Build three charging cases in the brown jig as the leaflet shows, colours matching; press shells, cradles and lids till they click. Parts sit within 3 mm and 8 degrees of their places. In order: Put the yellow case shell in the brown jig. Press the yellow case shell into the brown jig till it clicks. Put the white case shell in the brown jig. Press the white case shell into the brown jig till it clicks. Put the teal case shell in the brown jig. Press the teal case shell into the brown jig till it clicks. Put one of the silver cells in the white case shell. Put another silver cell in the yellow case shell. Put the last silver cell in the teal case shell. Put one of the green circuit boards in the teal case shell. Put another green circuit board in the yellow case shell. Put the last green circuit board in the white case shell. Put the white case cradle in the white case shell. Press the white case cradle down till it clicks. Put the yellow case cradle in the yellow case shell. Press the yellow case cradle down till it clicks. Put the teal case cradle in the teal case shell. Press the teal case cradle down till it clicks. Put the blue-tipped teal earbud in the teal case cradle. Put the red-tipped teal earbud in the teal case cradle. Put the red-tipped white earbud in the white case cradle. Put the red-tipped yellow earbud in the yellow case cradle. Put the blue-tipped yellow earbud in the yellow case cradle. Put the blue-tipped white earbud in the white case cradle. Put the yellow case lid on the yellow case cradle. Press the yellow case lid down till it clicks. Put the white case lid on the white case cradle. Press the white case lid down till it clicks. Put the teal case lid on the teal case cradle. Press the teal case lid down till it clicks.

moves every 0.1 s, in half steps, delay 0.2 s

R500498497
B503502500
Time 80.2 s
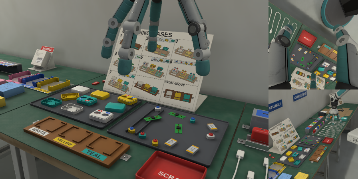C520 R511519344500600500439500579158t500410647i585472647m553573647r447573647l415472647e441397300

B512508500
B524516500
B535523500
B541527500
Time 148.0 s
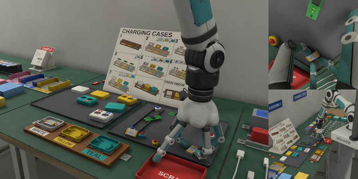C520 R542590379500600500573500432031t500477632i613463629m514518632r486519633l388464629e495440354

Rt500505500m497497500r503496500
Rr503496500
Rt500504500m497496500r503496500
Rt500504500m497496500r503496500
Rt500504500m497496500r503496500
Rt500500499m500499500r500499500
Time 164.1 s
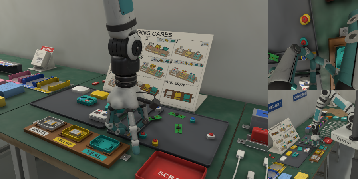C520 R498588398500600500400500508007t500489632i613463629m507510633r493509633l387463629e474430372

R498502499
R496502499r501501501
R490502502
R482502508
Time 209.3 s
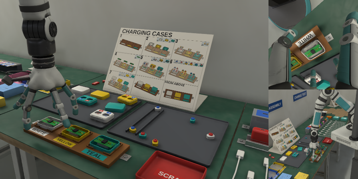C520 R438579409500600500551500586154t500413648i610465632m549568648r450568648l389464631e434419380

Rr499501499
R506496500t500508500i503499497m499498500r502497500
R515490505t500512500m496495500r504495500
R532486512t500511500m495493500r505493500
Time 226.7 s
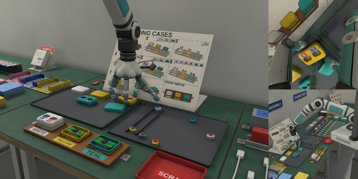C520 R496585460500600500434500425067t500458647i613463629m525534646r476533647l387463629e463453392

Rt500505500m497496500r503495499
Rt500505500m497496500r503495500
Rt500501500m500499500r500499500
Rt500504499i498501501m499498499r502498499l503501502
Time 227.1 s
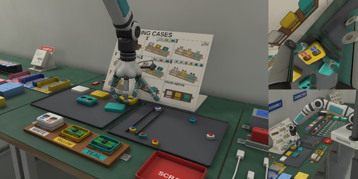C520 R496585460500600500434500425056t500464647i612463629m521530647r479529647l388464629e463453392

Rt500504498i496501503l505502505
Rt500506498i494502505m498496499r503496499l506502505
Rr502496499l506502505
Rt500505499i496501504l504501503
Ri495502504l504501503
R500494497
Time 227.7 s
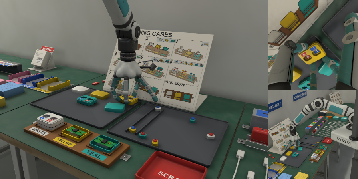C520 R496585460500600500434500425055t500464647i607465634m521529647r480529647l394466635e463453392

R500480497i499500500l503501502
R500464497i499500501
R497456492500508500500
R492456485500518500500
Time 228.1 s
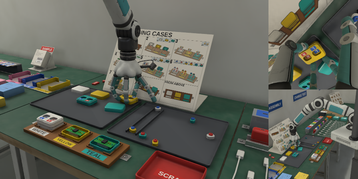C520 R496583460500600500434500425055t500464647i603467637m521529647r480529647l398467638e463450391

R485462474500532500500i500500499
R479470463500546500500i502499498
R476480455500556500500i501500499r501495499
R474490451500562500500i499500501
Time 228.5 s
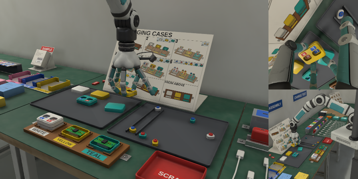C520 R494574456500600500422500438055t500464647i602467638m521529647r480529647l398467638e461441388

R474496451500564500500
R472498449500564500500
R472498449500564500500
R472498449500564500500
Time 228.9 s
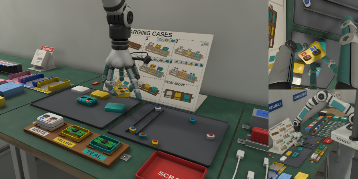C520 R489573446500600500402501480055t500464647i602467638m521529647r479528647l398467638e458433384

R474498451500562500500
R474498451499562502500
R474496451499564502500
R472498449500564500500
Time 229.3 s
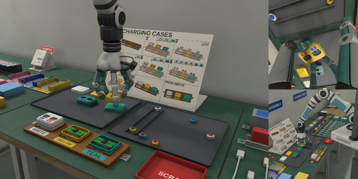C520 R483573436501600500404501527055t500464647i602467638m521529647r479528647l398467638e456427381

R472498449500564500500
R474498451500564500500
R474498451500564500500
R474498451500564500500
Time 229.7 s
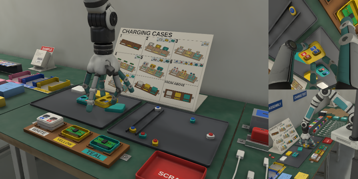C520 R477573425500600500427500569055t500464647i602467638m521529647r479528647l398467638e454422377

R474498451500562500500
R474496451500562500500
R472498449499564502500
R472498449500564500500
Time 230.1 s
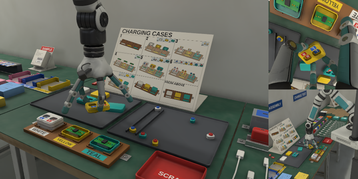C520 R471573415500600500467500594055t500464647i602467638m521529647r479528647l398467638e452418374

R472500449500564500500
R473500452500562500500
R476502455500560500500
R477504459500554500500
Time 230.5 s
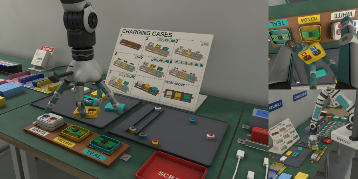C520 R465573405500600500515500599055t500464647i602467638m521529647r479528647l398467638e450415371

R484508467499538502500
R490510478499524502500
R495506490500512500500
hold
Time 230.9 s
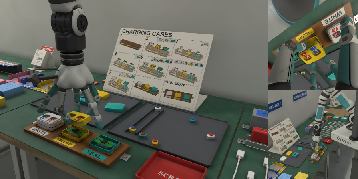C520 R461574397500600499548501588055t500464647i602467638m521529647r479528647l398467638e450414371

R500498497
hold
R500500497
R500508497
R500516497500498500500i501500499r502496498
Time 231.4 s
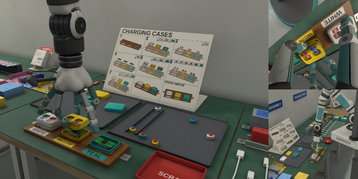C520 R461575397500600499550501586055t500464647i602467638m521529647r479528647l398467638e450415371

R500520497
R500520497
R501514498i499500500
R500508500t500504498i499500500m499498499r502497499
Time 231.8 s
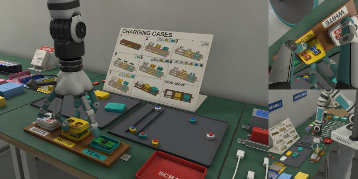C520 R461579397500600499550501587055t500464647i602467638m521529647r480528647l398467638e451418375

R498502499t500501500m500499500r501499500
Rt500499500i501500500m500501500r499500500
Rm501501500r499500500
Rt500499500m501501500r499501500
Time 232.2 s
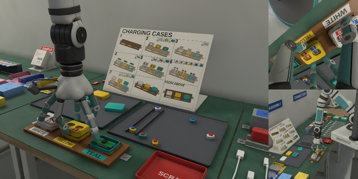C520 R460581397500600499550501587056t500463647i601467638m521529647r480528647l398467638e451419375

Rm501501500r499501500
Rt500497500m502503500r498503500
hold
Ri504499497m501501500l495499497
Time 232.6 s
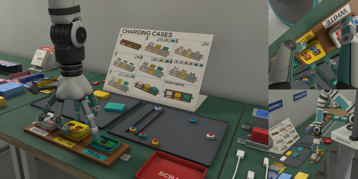C520 R460581397500600499550501587060t500462647i602467638m522531647r478530647l398467638e451419375

Ri507498494l492497494
Rt500501499i508497493l492497494
Ri507498494l495498495
hold
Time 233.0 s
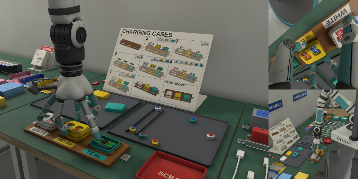C520 R460581397500600499550501587063t500460647i608465633m523532647r477532647l391465633e451419375

Rl497499497
hold
R500496497
R500486497
R500476497t500501500i501499499m499498500r501498500
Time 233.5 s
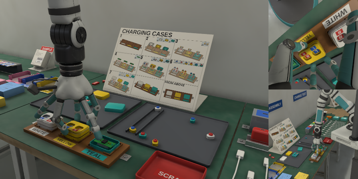C520 R460581397500600499550501587063t500461646i612464630m523532647r477532647l388463630e451419375

R501478496t500505500m497495500r503495500
R501488493t500508500m495493500r505493500
R501496493t500510500r504495500
Rt500505500m497495500r504495500
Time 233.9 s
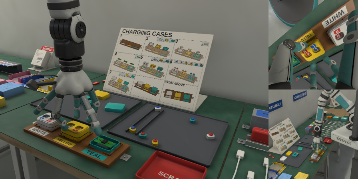C520 R461577396500600499550501587057t500464647i613463629m521529647r479529647l388463629e450416373

Rt500505500m497496500r503496500
Rt500508497i498501502m494492497r506492497l502501502
Rt500501500i500501500m499499500r501498500l499500500
Rt500499501m499500500
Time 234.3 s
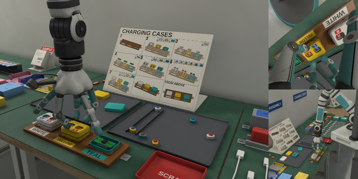C520 R461577396500600499550501587041t500472646i613463629m517523647r483523647l388463629e450416372

R500502497i501500499m501502501
R500508497
R498514499
R498518499
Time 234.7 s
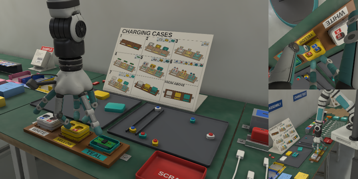C520 R461578396500600499550501587038t500473647i613464629m515522646r484521647l388464630e451417373

R498524496
R500530494r500502501
R498530493r501503502
R497526495499500502500t500499500m502505503r499506503
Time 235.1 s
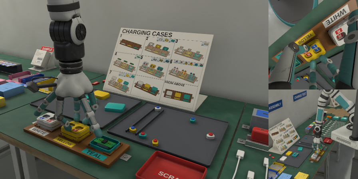C520 R461579396501600500550499587037t500472647i613464629m515520645r484519645l388464630e451418374

R497508495
R498490493m503506503r499507503
R498488496m503506503r499507503
R500492497m502502501r500503501
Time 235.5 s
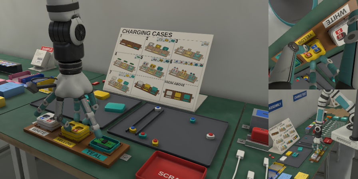C520 R461579396500600500550499587039t500472646i613464629m515522646r483521646l388464630e451417373

Rm500499500r500499500
Rm499498499r500497499
Rm499498499
R500494497
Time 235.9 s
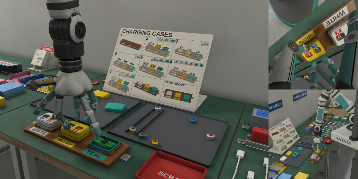C520 R461577396500600500550500587044t500471647i613464629m518525647r483525647l388464630e451416373

R500490497
hold
hold
hold
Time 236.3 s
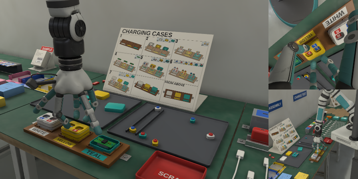C520 R461576396500600500550500587043t500471647i613464629m517524647r483524647l388464630e450415372

hold
Rt500491503m505507503r495507503
Rt500472506m516523505r484523505
Rt500456503m528538502r472538502
Rt500452497m530540497r471540497
Rt500466494m521529494r479529494
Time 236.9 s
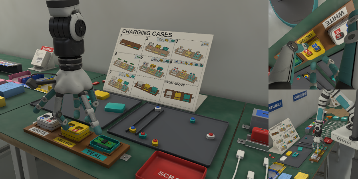C520 R461576396500600500550500587077t500452652i613464629m527537651r473537651l388464630e450415372

hold
hold
hold
hold
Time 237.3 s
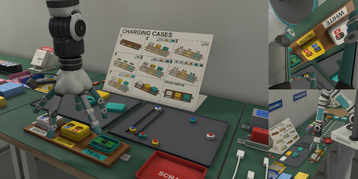C520 R461576396500600500550500587158t500411647i613464629m552572647r448572647l388464630e450415372

R499492510500492500500t500506500m499498500r501498500
R497488524500482500500t500510500m497495500r503495500
R496488544500466500500t500512500m495493500r505493500
R495490564500450500500t500510500m494492500r506492500
